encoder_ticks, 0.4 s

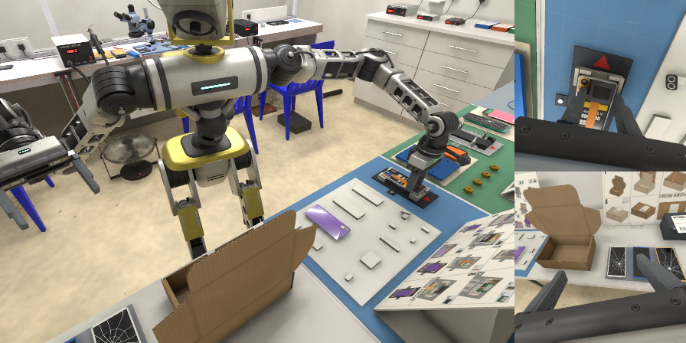R joints -30 35 74 143 -82 85 -20, 287 -358 250, 78 36 -52, 45 -89 5, 110. L joints 47 85 -62 86 -93 75 13, 369 529 35, 0 0 -100, 20 -98 1, 42. Torso joints 371. Base. Camera 766 -195 609, -71 33 -62, 42 91 0
1706,2446,2886,3675,1114,3010,1821,110,2580,3010,1345,3032,994,2898,2193,42,371,0,0,2048

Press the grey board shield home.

1706,2446,2886,3675,1114,3010,1821,110,2583,3013,1348,3036,995,2904,2193,42,371,0,0,2048
